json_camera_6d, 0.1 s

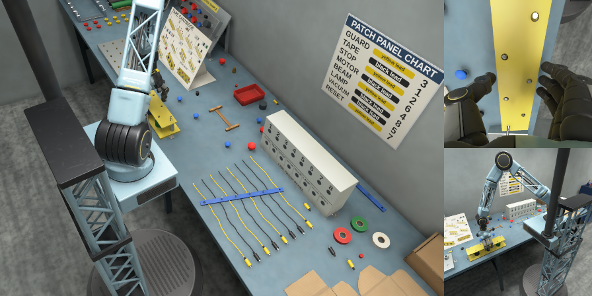R -345 -231 1685, -5 66 75, -85 37 -38, 89, tips 0 -58 176, 30 54 178, 0 54 178, -30 54 178. Base. Camera 1228, 6 -65 -76
{"arm": {"position": [-0.345, -0.231, 1.685], "rotation": [0.530, 0.658, -0.535, -0.846, 0.370, -0.384], "gripper": 0.089, "thumb": [0.000, -0.058, 0.176], "index": [0.030, 0.054, 0.178], "middle": [0.000, 0.054, 0.178], "ring": [-0.030, 0.054, 0.178]}, "base": [0.000, 0.000, 0.000]}

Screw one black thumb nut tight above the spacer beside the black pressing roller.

{"arm": {"position": [-0.345, -0.231, 1.685], "rotation": [0.530, 0.658, -0.535, -0.846, 0.370, -0.384], "gripper": 0.095, "thumb": [0.000, -0.060, 0.176], "index": [0.030, 0.057, 0.178], "middle": [0.000, 0.057, 0.178], "ring": [-0.030, 0.057, 0.178]}, "base": [0.000, 0.000, 0.000]}
